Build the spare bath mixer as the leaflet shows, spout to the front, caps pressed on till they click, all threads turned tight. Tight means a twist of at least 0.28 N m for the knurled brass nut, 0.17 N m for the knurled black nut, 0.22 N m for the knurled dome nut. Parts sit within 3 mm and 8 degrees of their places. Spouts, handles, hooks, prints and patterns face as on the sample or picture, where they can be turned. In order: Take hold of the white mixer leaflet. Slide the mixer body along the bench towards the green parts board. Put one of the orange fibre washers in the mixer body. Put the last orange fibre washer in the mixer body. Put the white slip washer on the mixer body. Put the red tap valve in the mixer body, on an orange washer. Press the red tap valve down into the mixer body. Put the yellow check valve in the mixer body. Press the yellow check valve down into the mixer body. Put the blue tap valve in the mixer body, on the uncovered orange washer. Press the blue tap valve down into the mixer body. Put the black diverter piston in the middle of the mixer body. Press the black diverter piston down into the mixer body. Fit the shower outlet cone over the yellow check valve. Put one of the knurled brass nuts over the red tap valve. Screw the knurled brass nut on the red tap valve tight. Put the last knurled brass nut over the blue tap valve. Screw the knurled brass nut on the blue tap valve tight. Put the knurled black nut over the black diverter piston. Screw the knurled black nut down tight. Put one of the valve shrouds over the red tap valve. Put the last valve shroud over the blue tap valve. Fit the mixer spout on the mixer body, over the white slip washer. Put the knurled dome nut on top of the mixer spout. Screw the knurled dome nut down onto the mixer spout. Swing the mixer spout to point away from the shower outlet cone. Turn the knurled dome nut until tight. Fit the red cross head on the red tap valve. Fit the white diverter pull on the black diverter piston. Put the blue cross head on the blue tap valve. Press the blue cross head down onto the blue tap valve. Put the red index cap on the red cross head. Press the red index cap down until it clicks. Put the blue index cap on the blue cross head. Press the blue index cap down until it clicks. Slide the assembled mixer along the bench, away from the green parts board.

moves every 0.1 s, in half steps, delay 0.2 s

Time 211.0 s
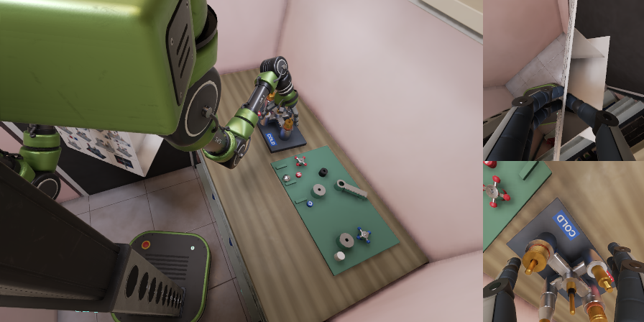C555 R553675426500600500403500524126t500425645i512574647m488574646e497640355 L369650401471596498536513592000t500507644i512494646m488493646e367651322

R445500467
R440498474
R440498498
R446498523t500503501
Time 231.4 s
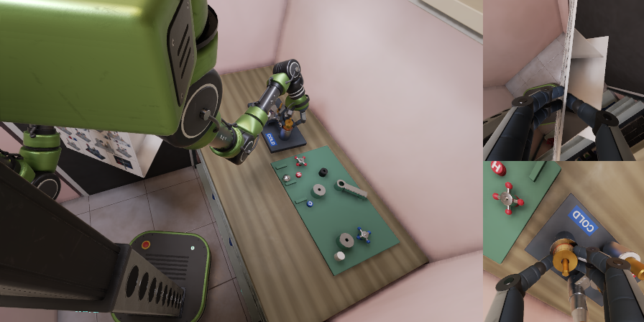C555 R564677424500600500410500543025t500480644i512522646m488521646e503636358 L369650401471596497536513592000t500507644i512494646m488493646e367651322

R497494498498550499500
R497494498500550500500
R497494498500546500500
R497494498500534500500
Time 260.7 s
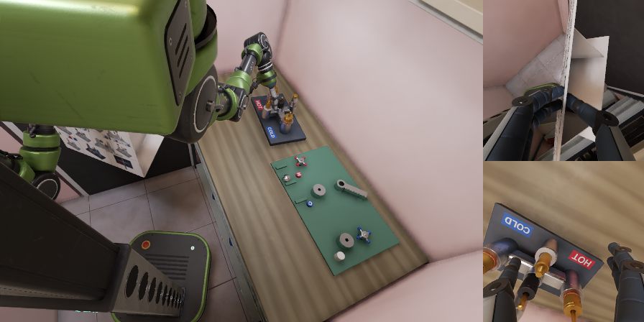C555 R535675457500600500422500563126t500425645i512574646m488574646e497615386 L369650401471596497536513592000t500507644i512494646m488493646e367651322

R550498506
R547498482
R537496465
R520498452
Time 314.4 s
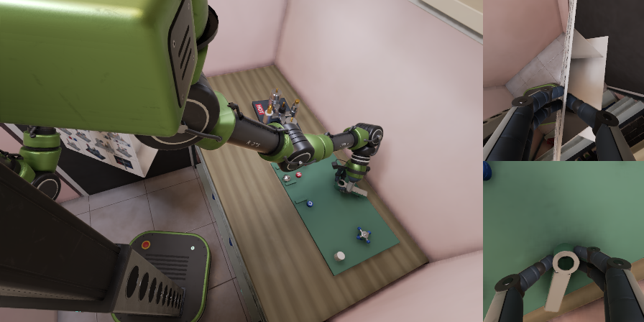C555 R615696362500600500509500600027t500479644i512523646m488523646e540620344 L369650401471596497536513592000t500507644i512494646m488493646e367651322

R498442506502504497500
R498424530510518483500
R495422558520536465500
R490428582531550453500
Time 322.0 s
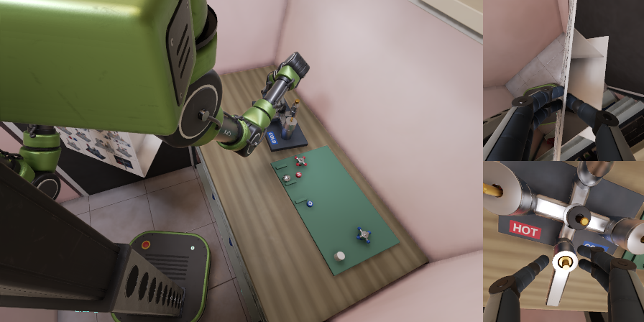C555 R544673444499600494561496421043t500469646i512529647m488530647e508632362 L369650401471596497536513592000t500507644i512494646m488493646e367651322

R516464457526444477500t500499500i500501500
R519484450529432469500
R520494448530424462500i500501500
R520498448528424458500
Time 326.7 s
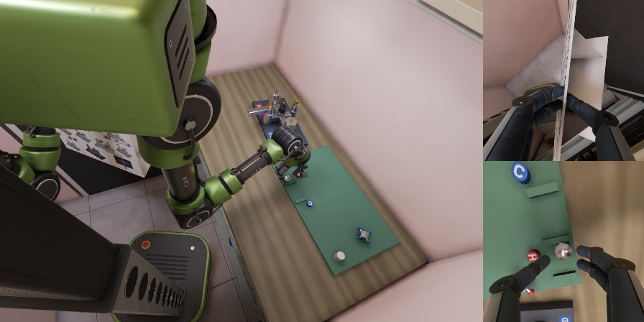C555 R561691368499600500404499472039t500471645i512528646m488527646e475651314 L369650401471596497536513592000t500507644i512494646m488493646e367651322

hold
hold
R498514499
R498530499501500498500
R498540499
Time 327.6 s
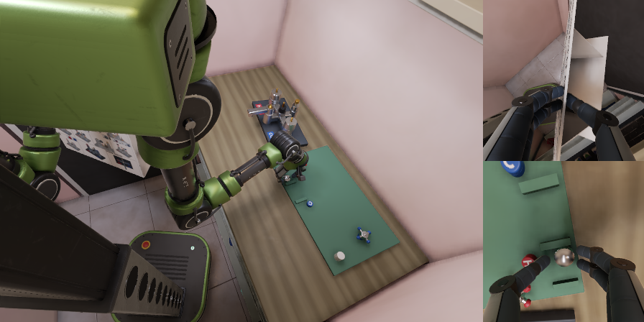C555 R561698369500600500404500472039t500471645i512528646m488527646e474651314 L369650401471596497536513592000t500507644i512494646m488493646e367651322

Rt500503500i500496500m500496500
Rt500504500i500495500m500495500
Rt500504500m500495500
Rt500504500i500496500m500495500
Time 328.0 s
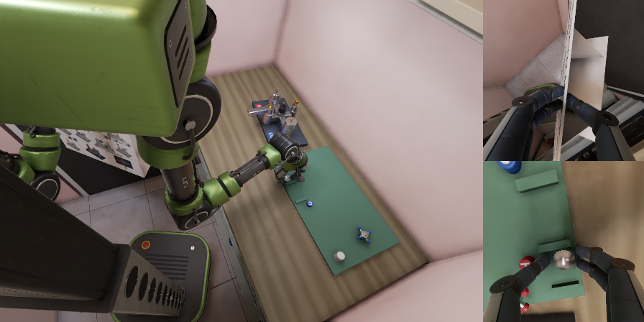C555 R561699369500600500404500472036t500473645i512526646m488526646e474651313 L369650401471596497536513592000t500507644i512494646m488493646e367651322

Rt500504500i500496500m500495500
Rt500504500i500496500m500495500
Rt500504500i500496500m500495500
Rt500499500i500495500m500501500
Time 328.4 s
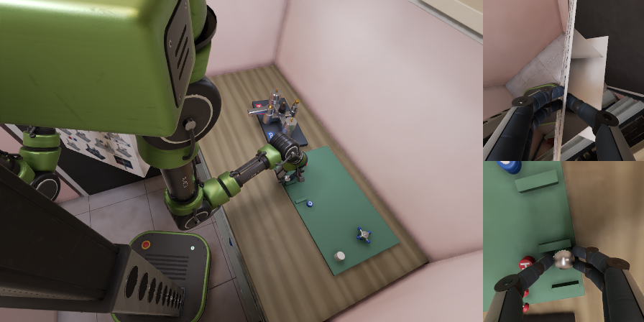C555 R561699369500600500404500472026t500477645i512521646m488520647e474651313 L369650401471596497536513592000t500507644i512494646m488493646e367651322

Rt500503499i500498499m500497499
Rt500510497i500494498m500492498
Rt500513496i500493497m500491497
Rt500511496
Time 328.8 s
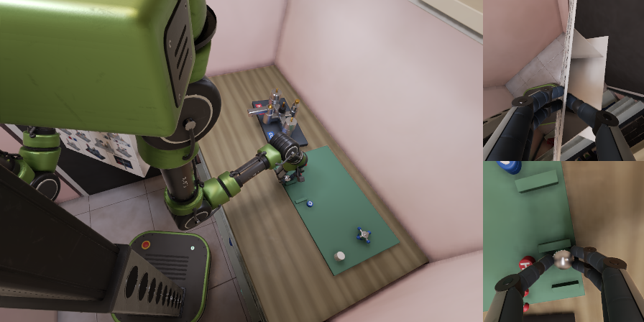C555 R561699369500600500404500472024t500477645i512519647m488519647e474651313 L369650401471596497536513592000t500507644i512494646m488493646e367651322

Rt500511496i500492497m500491497
hold
Rm500490497
hold
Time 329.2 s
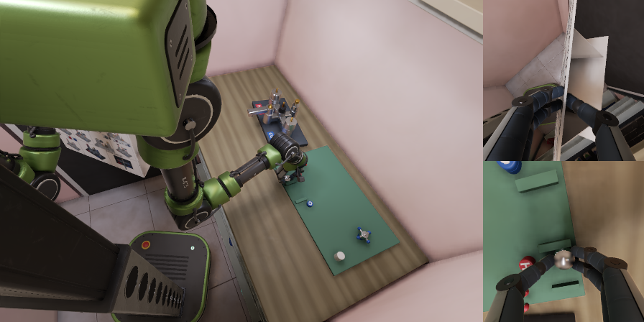C555 R561699369500600500404500472022t500479645i512519646m488518647e474651313 L369650401471596497536513592000t500507644i512494646m488493646e367651322

Rt500512496i500491497
R500484500i500490497m500489496
R502456501
R503428520
R505414551500498500500
R506412581499496502500t500514495i500489496m500488496
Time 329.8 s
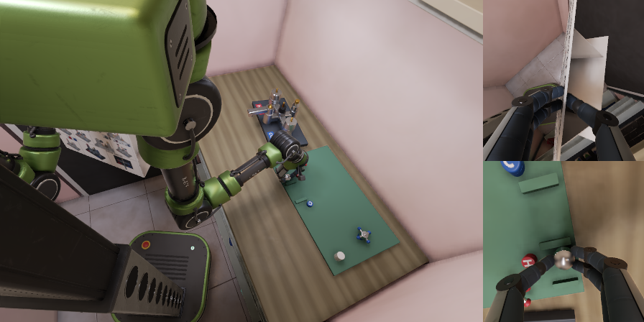C555 R561694369500600500404500472022t500479645i512519646m488518647e475651314 L369650401471596497536513592000t500507644i512494646m488493646e367651322

R505414602t500515494i500488496m500487495
R501418612499496502500
R496424615499496502500t500515495
R489428618
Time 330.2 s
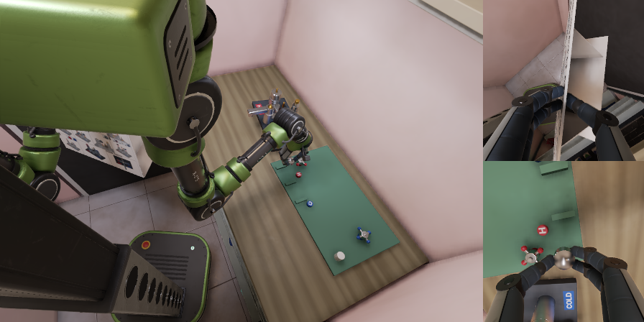C555 R562681382500600500404500471022t500480644i512519646m488518647e482651320 L369650401471596497536513592000t500507644i512494646m488493646e367651322

R482432620502496501500
R475436620502496501500
R469440621502496501500
R464450622499496502500
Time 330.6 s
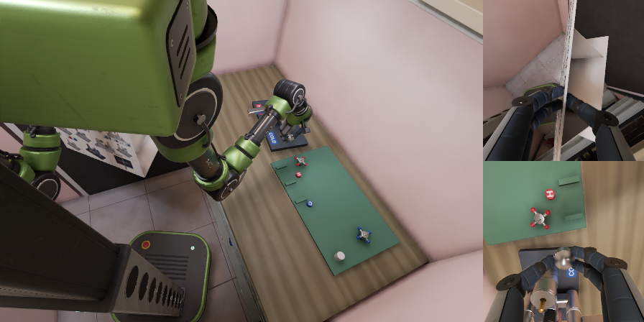C555 R560669405499600499405499468022t500480645i512519646m488518646e494647337 L369650401471596497536513592000t500507644i512494646m488493646e367651322

R457464624499496502500
R450480624499496502500
R443492624502496501500
R445502611502496501500
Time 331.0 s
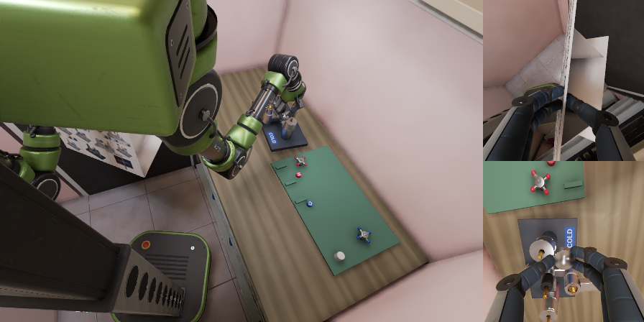C555 R555663423498600498406498467022t500480645i512519646m488518646e498642348 L369650401471596497536513592000t500507644i512494646m488493646e367651322

R451510588502496501500
R466512557
R482508529
hold
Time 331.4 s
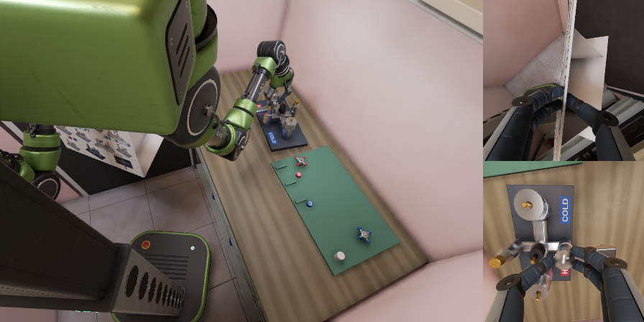C555 R546664441497600498407497464022t500480645i512519646m488518646e498637360 L369650401471596497536513592000t500507644i512494646m488493646e367651322

hold
hold
hold
hold
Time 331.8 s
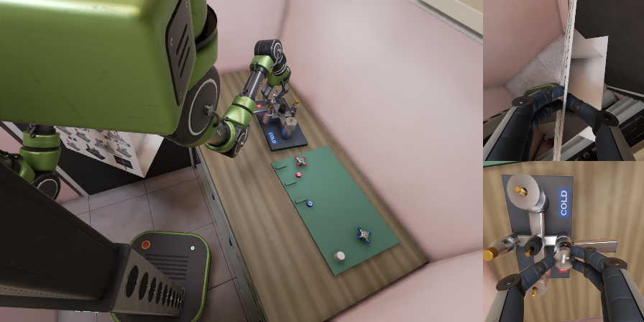C555 R545664444497600499407497464022t500480645i512519646m488518646e497636363 L369650401471596497536513592000t500507644i512494646m488493646e367651322

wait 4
R497506498498500499500
R497514498
R497522498
R498522499500502500500
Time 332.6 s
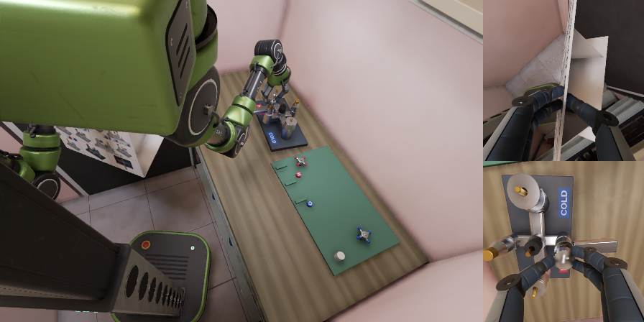C555 R545665444498600498407497464022t500480645i512519646m488518646e497636362 L369650401471596497536513592000t500507644i512494646m488493646e367651322

R498516499500512500500
R500506497501526498500
R500500497501536498500
R500498497500540500500
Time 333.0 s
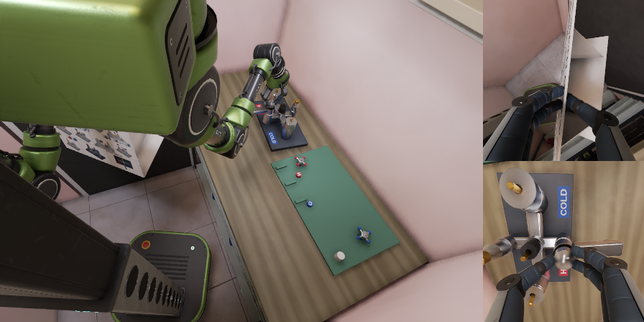C555 R544669444498600498406497466022t500480645i512519646m488518646e497636362 L369650401471596497536513592000t500507644i512494646m488493646e367651322

R500498497498540499500
R501498498498538499500
R500498497500528500500
hold
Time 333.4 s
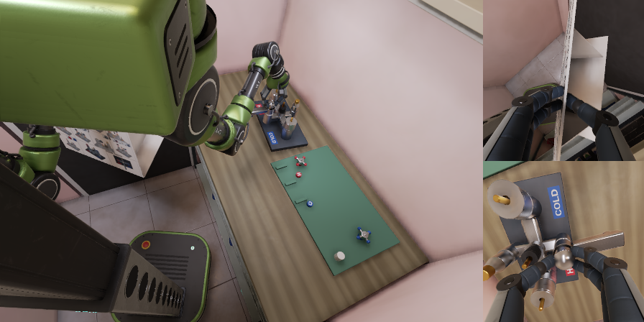C555 R544669443497600498401497486022t500480645i512519646m488518646e497635364 L369650401471596497536513592000t500507644i512494646m488493646e367651322

hold
hold
hold
R500500497t500507498i500493498m500493498
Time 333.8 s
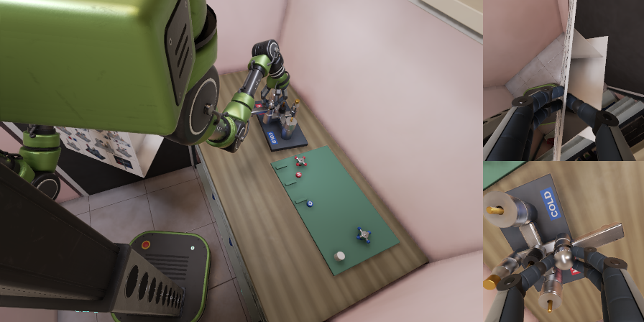C555 R544669443497600499400497498022t500480645i512519646m488518646e497634366 L369650401471596497536513592000t500507644i512494646m488493646e367651322

Rt500501500i500499500m500499500
Rt500499500i500501500m500501500
Rt500497500i500503500m500503500
Rt500496500i500504500m500504500
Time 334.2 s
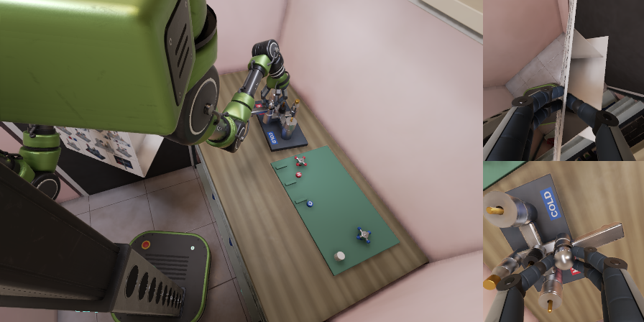C555 R544669443497600499400497498023t500479645i512520647m488519647e497634366 L369650401471596497536513592000t500507644i512494646m488493646e367651322

hold
Rt500499500m500503500
Rt500499500
R498496499t500493501i500507500m500507500
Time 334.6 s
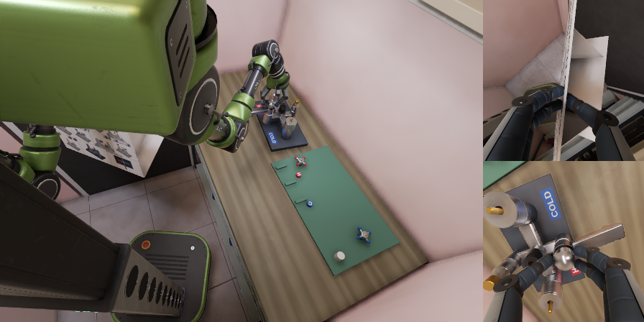C555 R544669443497600499400497498032t500475645i512524647m488524647e497634366 L369650401471596497536513592000t500507644i512494646m488493646e367651322

Rm500507500
hold
Rt500498500
R500498497
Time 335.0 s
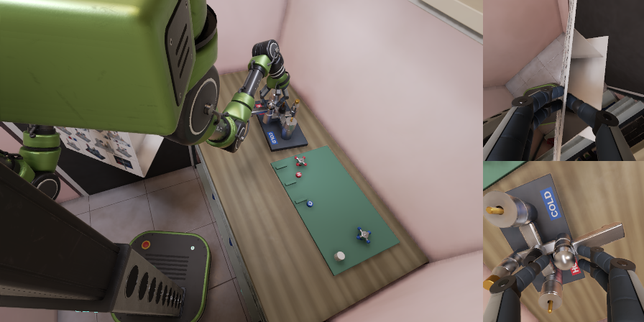C555 R544669444497600499400497498043t500469646i512530647m488530647e497634366 L369650401471596497536513592000t500507644i512494646m488493646e367651322

hold
R494498498t500492500i500507500m500507500
R482498497500500497500t500487500i500513500m500512500
R472498497t500494500i500506500m500506500
R465496497501500496500t500490500i500510500m500510500
R464496496t500494500i500506500m500506500
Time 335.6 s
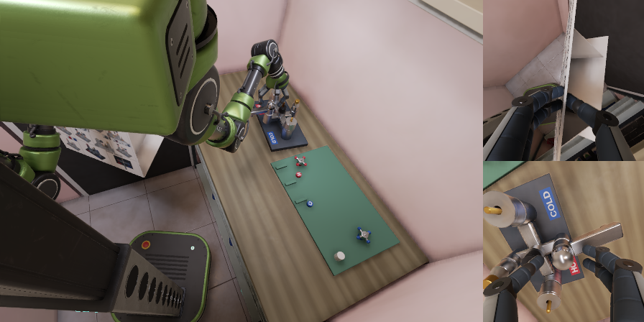C555 R543669444498600499400498498062t500460646i512539647m488539647e497634366 L369650401471596497536513592000t500507644i512494646m488493646e367651322

R459498495t500487500i500513500m500513500
R462498495501500498500t500495500i500506500m500506500
R464498496t500489499i500511499m500512499
R470498498501500498500t500483499i500517499m500517499
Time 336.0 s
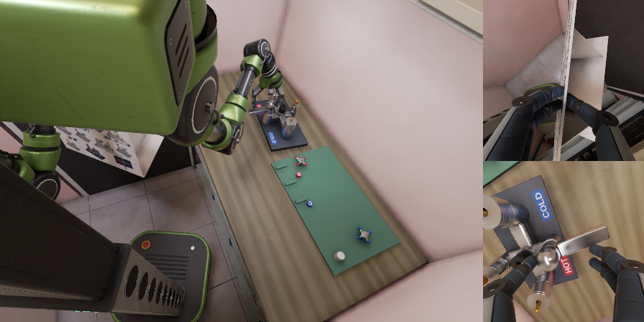C555 R537669443499600499400499498083t500449646i512549647m488549647e494635364 L369650401471596497536513592000t500507644i512494646m488493646e367651322

R477496498t500479499i500521500m500521500
Rt500483499m500515500
Rt500492500i500508500m500508500
Rt500500501
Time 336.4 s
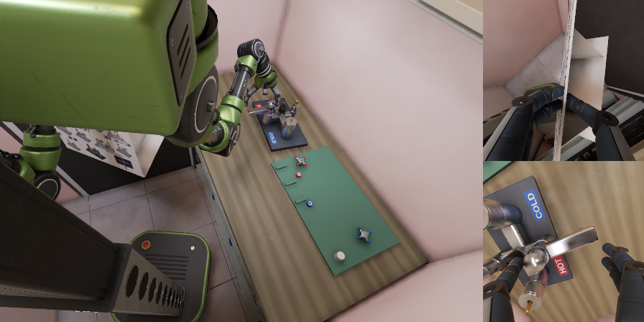C555 R533669443500600499400500498126t500426645i512569647m488570647e491637363 L369650401471596497536513592000t500507644i512494646m488493646e367651322

Rt500503501
hold
hold
R485500479
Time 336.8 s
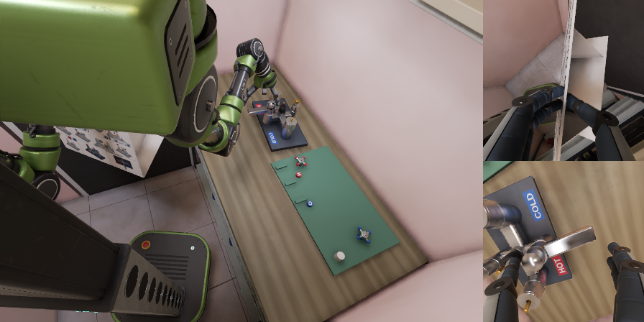C555 R532668443500600499400500498126t500424646i512574647m488574647e491637363 L369650401471596497536513592000t500507644i512494646m488493646e367651322

R471502465503500500500
R457502457
R450502464t500501500
R445500487t500503501
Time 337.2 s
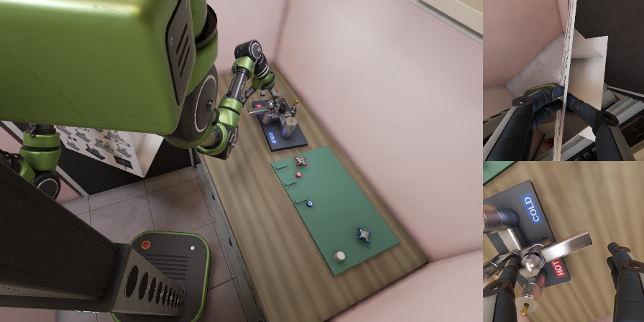C555 R530669440500600500400500498126t500423645i512574647m488574647e490638361 L369650401471596497536513592000t500507644i512494646m488493646e367651322

R445500512t500503501
R458498534t500502501
R473498547
R497498555
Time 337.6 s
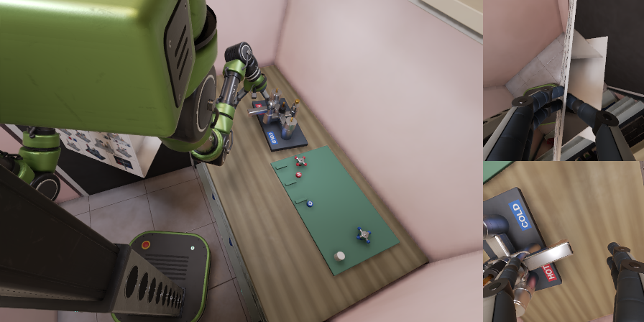C555 R521669439501600500400501499126t500426646i512574647m488574647e486640358 L369650401471596498536513592000t500507644i512494646m488493646e367651322

R517500554
R538498537t500499500
R550498519t500498499
R550498492
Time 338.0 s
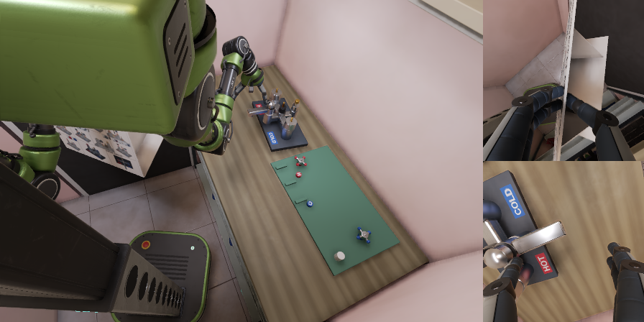C555 R521669447500600500400500499126t500427646i512574647m488574647e486637364 L369650401471596497536513592000t500507644i512494646m488493646e367651322

R544498470
R528498454500500500500
R514498443t500499500
R492498440
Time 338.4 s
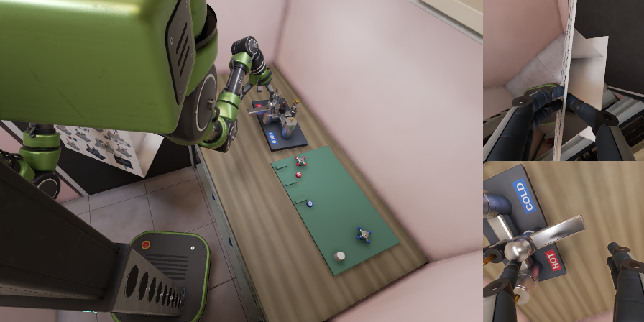C555 R529669447500600501400500498126t500425645i512574647m488574647e490635366 L369650401471596497536513592000t500507644i512494646m488493646e367651322

R474498444
R455500463t500505502
R446500486t500505502
R446500513
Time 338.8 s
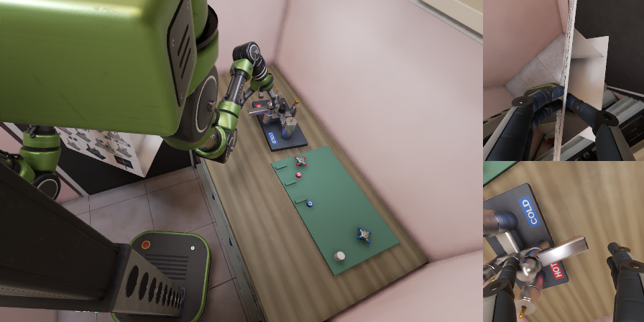C555 R527669437500600501400500498126t500423645i512574647m488574647e488640357 L369650401471596498536513592000t500507644i512494646m488493646e367651322

R457500533t500503501
R475498548
R495500558
R519500553t500499500
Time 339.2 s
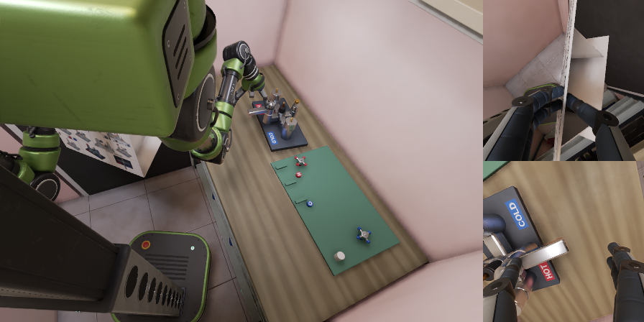C555 R520669440500600500400500499126t500427646i512574647m488574647e486640358 L369650401471596498536513592000t500507644i512494646m488493646e367651322

R535498540t500498499
R548496515t500498499
R550496492
R542498469
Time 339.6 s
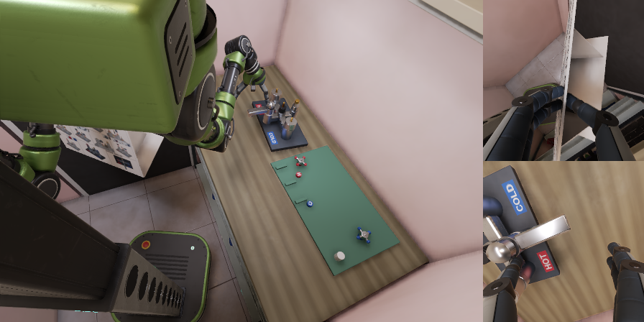C555 R523669449500600500400500498126t500426646i512574647m488574647e487636366 L369650401471596497536513592000t500507644i512494646m488493646e367651322

R530498458
R525500462t500499500
R522498474
R515498486t500502501
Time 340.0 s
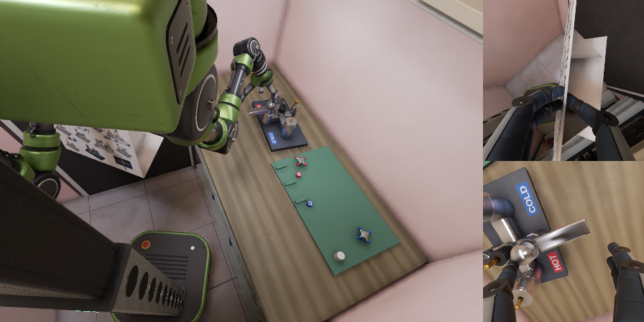C555 R530669445500600500400500497126t500423644i512574647m488574647e490636365 L369650401471596497536513592000t500507644i512494646m488493646e367651322

hold
hold
hold
hold
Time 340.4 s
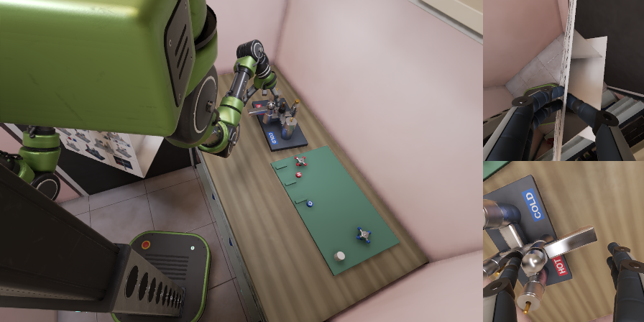C555 R532669443500600500400500498126t500425646i512574647m488574647e491637363 L369650401471596498536513592000t500507644i512494646m488493646e367651322

hold
hold
hold
R504500498
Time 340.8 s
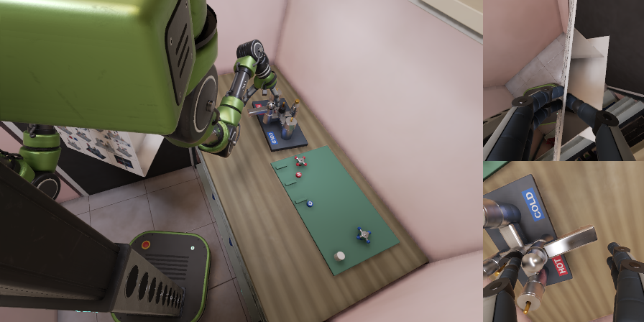C555 R533669443500600500400500498126t500425646i512574647m488574647e491637363 L369650401471596498536513592000t500507644i512494646m488493646e367651322

R508500499t500504500i500496500m500496500
R511500498t500505500i500495500m500495500
R514498498t500508500i500492500m500492500
R514498498t500504500i500496500m500497500
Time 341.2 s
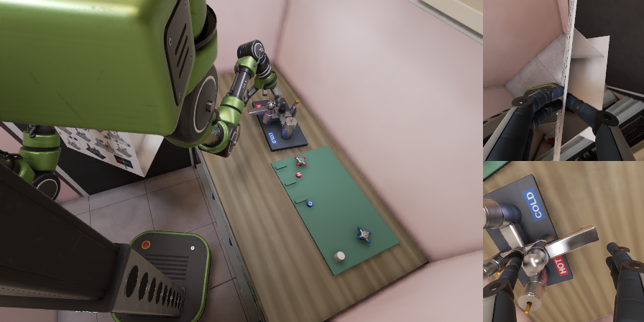C555 R533669443500600500400500498126t500427646i512571647m488571647e491637363 L369650401471596497536513592000t500507644i512494646m488493646e367651322

R517498497t500507499i500494499m500494499
R516498499t500504499i500497499m500492499
R517498497t500507500i500493500m500490500
R516498499t500502500i500498500m500499500
